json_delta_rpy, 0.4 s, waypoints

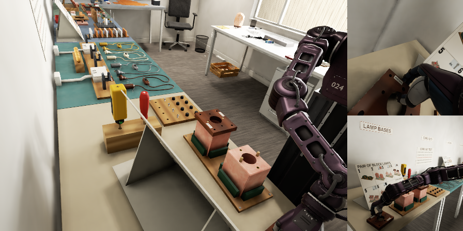R 575 147 13, 0 0 -100, 100 -4 0, 24, tips 13 22 104, 20 59 105, 5 59 105, -8 33 52, -17 33 48. Base. Camera 957 131 519, -53 -63 -57, -80 59 10

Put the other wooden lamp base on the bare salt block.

{"arm": {"position": {"x": -0.3, "y": -1.5, "z": 31.3}, "rotation": {"roll": 0.0, "pitch": 0.1, "yaw": -0.5}, "grip": 0.11, "thumb": {"thumb_x": 0.9, "thumb_y": 7.4, "thumb_z": -1.8}, "index": {"index_x": -0.8, "index_y": -4.2, "index_z": -1.1}, "middle": {"middle_x": -0.1, "middle_y": -3.4, "middle_z": -0.9}, "ring": {"ring_x": 0.0, "ring_y": 0.1, "ring_z": -2.6}, "little": {"little_x": 0.1, "little_y": 0.0, "little_z": -2.6}}, "base": {"forward": 0.1, "left": -0.1, "turn_left": 0.0}}
